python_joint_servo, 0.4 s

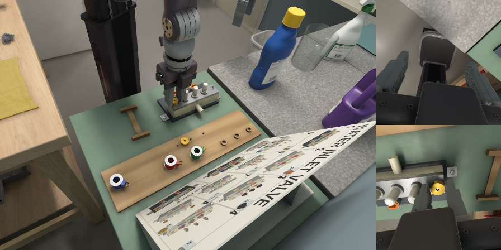R joints 23 38 29 103 1 10 1, 373 -321 76, 0 0 -100, -41 -91 0, 28. L joints -22 25 24 101 0 30 22, 411 49 186, 0 0 -100, 0 -100 0, 94. Torso joints 841. Base. Camera 580 -714 536, -22 57 -79, 87 49 11
right.servo_j([0.401, 0.661, 0.502, 1.801, 0.013, 0.179, 0.013])
right.gripper.move(0.028)
left.servo_j([-0.379, 0.434, 0.420, 1.758, -0.001, 0.530, 0.380])
left.gripper.move(0.094)
torso.move(0.841)
base.move(0.000, 0.000, 0.000)

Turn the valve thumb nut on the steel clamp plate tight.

right.servo_j([0.399, 0.656, 0.511, 1.796, -0.002, 0.183, -0.938])
